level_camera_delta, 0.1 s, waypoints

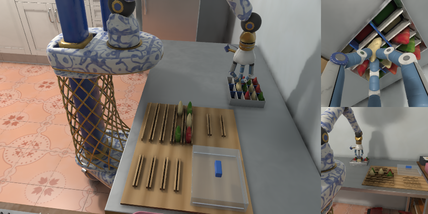R 361 550 957, 6 100 5, 98 -7 19, 9, tips 0 -13 146, 10 5 145, -11 6 146. Base. Camera 629, 1 60 80, 100 -2 0

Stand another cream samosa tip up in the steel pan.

R500519499500500500491t500503498i498499499m502497499 B500500500
